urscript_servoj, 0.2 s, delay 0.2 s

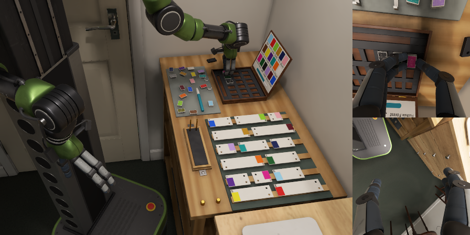R joints 7 -49 141 -1 -111 -2, 180 -232 1044, 36 -4 -93, 93 -9 36, 126, tips 0 -75 146, 12 74 147, -12 74 147. L joints 47 11 60 -43 -65 -90, 333 594 851, 1 0 -100, -51 86 0, 15, tips 0 17 145, 12 -15 146, -12 -15 146. Torso joints 838. Base. Camera 536 -556 1708, -25 65 -71, 93 38 2
servoj([0.1260, -0.8514, 2.4545, -0.0095, -1.9350, -0.0282]) # right
rq_move(0) # right
set_thumb([0.000, -0.075, 0.146]) # right
set_index([0.012, 0.074, 0.147]) # right
set_middle([-0.012, 0.074, 0.147]) # right
servoj([0.8264, 0.1994, 1.0476, -0.7429, -1.1343, -1.5729]) # left
rq_move(224) # left
set_thumb([0.000, 0.017, 0.145]) # left
set_index([0.012, -0.015, 0.146]) # left
set_middle([-0.012, -0.015, 0.146]) # left
set_torso([0.838])
set_base([0.000, 0.000, 0.0000])

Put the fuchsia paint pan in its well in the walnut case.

servoj([0.8269, 0.1968, 1.0551, -0.7413, -1.1373, -1.5769]) # left
rq_move(211) # left
set_thumb([0.000, 0.021, 0.146]) # left
set_index([0.012, -0.019, 0.147]) # left
set_middle([-0.012, -0.019, 0.147]) # left
